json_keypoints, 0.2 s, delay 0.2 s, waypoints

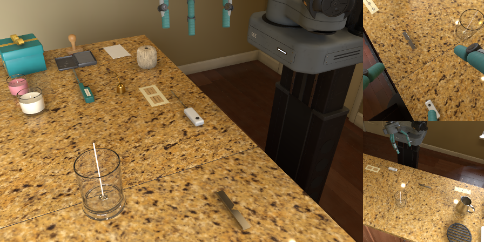R 434 130 323, 18 45 -87, 96 9 25, 128. Camera 769 791 598, -34 -75 -57, -91 42 0
{"arm": {"points": [411.5, 76.0, 428.0, 362.2, 123.5, 304.7, 504.8, 137.2, 341.9]}}

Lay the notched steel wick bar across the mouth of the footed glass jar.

{"arm": {"points": [413.1, 81.8, 421.0, 375.9, 130.5, 300.9, 494.4, 141.8, 331.8]}}
